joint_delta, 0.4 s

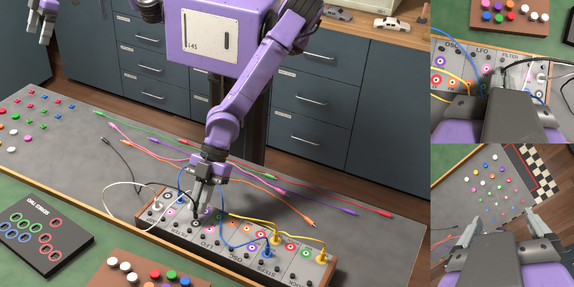R joints 66 117 137 127 66 102 -170, 354 -479 254, 39 -18 -90, -43 -90 0, 94. L joints 135 19 15 95 -66 -21 58, 639 248 89, 58 -2 -82, -4 -100 0, 10. Torso joints 727. Base. Camera 1394 691 972, -70 -37 -62, -46 89 0

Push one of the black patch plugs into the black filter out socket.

L490487490497488519512490 B500500500
